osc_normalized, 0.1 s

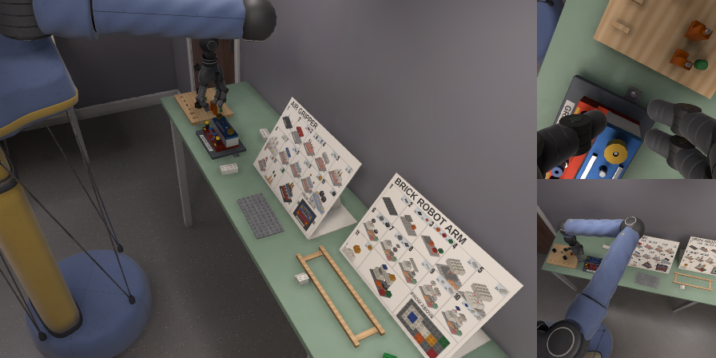R 684 -131 118, 0 -1 -100, 99 11 0, 36, tips 0 -30 177, 15 29 178, -15 29 178. Base. Camera -206 -1364 1004, 54 54 -65, 73 -69 4

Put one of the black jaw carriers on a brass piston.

[0.042, 0.166, -0.031, 0.000, 0.008, 0.095, 0.53, 0.000, 0.000, 0.000, 0.000, 0.000, 0.000, 0.000, 0.000, 0.000, 0.000, 0.000, 0.000]
